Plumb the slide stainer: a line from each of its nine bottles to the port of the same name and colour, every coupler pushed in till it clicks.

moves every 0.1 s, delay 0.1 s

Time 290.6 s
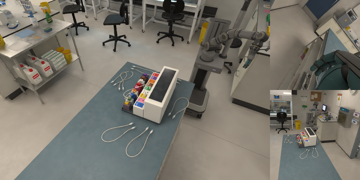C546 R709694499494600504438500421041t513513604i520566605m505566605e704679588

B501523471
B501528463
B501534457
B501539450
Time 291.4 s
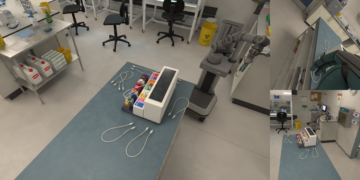C546 R699694488495600505422500437041t513513604i520566605m505566605e713679575

B504559423
B504562419
B505565416
B505567413
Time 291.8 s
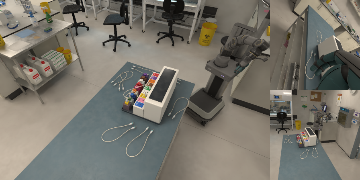C546 R686694480497600506411500455041t513513604i520566605m505566605e718679562

B506569411
B506571409
B506572408
B506572407
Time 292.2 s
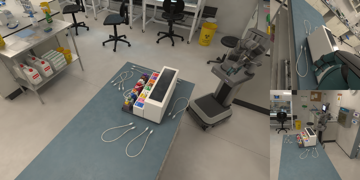C546 R672694474498600507403500475041t513513604i520566605m505566605e721679546

B506572407
B506572407
B506571408
B506569410
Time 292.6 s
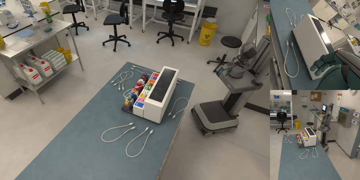C546 R654694471500600507400500500041t513513604i520566605m505566605e719679528

B506567412
B505565415
B505563418
B504560422
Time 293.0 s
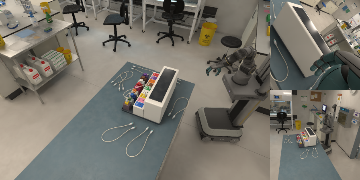C546 R634694474502600507404500527041t513513604i520566605m505566605e714679513

B504557427
B503553432
B503549437
B502545442
